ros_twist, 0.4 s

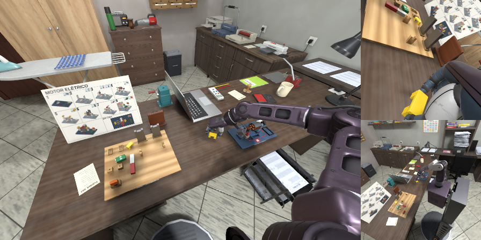R 473 -259 111, -1 0 -100, 49 87 0, 19, tips 13 18 104, 12 61 105, 5 38 53, -8 35 47, -18 35 43. Base. Head -13 46. Camera 130 -21 615, 68 -15 -72, -22 -98 0

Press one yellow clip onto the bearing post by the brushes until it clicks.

twist: {linear: {x: 0.010, y: -0.120, z: 0.020}, angular: {x: 0.01, y: -0.01, z: -0.71}}
gripper: {position: 0.004}
thumb: {thumb_x: 0.000, thumb_y: 0.000, thumb_z: 0.000}
index: {index_x: 0.000, index_y: 0.000, index_z: 0.000}
middle: {middle_x: 0.000, middle_y: 0.000, middle_z: 0.000}
ring: {ring_x: 0.000, ring_y: 0.000, ring_z: 0.000}
little: {little_x: 0.000, little_y: 0.000, little_z: 0.000}
cmd_vel: {linear: {x: 0.000, y: 0.000}, angular: {z: 0.000}}
head: {pan: 0.00, tilt: 0.00}
